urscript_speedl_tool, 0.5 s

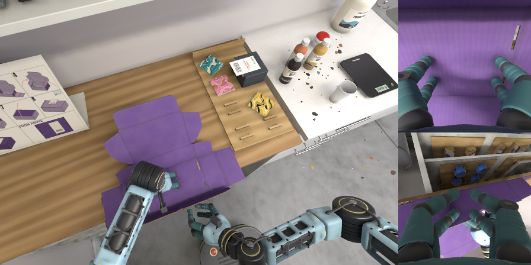R -5 693 -1, -62 64 44, -75 -33 -57, 13, tips 19 -14 131, 19 14 131, -19 14 131, -19 -16 132. L -126 722 90, 0 100 1, -94 0 -33, 90, tips 19 51 131, 19 -54 131, -19 -52 131, -19 52 131. Base. Camera 1638, 1 92 39, 100 -1 0

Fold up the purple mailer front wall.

speedl(in_tool([-0.039, -0.028, 0.061, 0.00, 0.00, 0.00]), a=5) # right
rq_move(226) # right
set_thumb([0.000, 0.000, 0.000]) # right
set_index([0.000, 0.000, 0.000]) # right
set_middle([0.000, 0.000, 0.000]) # right
set_ring([0.000, 0.000, 0.000]) # right
speedl(in_tool([0.000, -0.001, 0.003, 0.00, 0.00, 0.00]), a=5) # left
rq_move(85) # left
set_thumb([0.000, 0.000, 0.000]) # left
set_index([0.000, 0.008, 0.002]) # left
set_middle([0.000, 0.000, 0.000]) # left
set_ring([0.000, 0.000, 0.000]) # left
set_base([0.000, 0.000, 0.000])
